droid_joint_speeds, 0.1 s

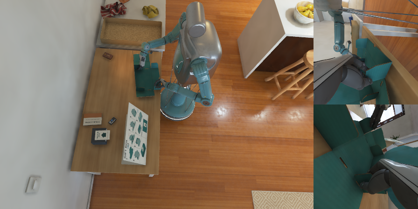R joints 11 19 -20 94 51 -58 -82, 455 -135 25, 44 1 -90, 7 100 4, 0, tips 15 40 124, 21 52 126, 4 53 125. L joints -24 23 -21 127 31 -37 -82, 314 108 69, 70 -1 -71, -6 100 -6, 0, tips 16 -39 124, 28 -50 124, 4 -52 125. Torso joints 374. Base. Camera 499 929 1544, -10 -40 -91, -99 12 6

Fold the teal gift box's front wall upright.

[0.00, 0.00, 0.00, -0.01, 0.00, 0.00, 0.00, 1.00, 0.000, 0.000, 0.000, 0.000, 0.000, 0.000, 0.000, 0.000, 0.000, 0.06, -0.02, -0.01, -0.03, 0.00, -0.03, 0.01, 1.00, 0.000, 0.000, 0.000, 0.000, 0.000, 0.000, 0.000, 0.000, 0.000, 0.000, 0.000, 0.000, 0.00]
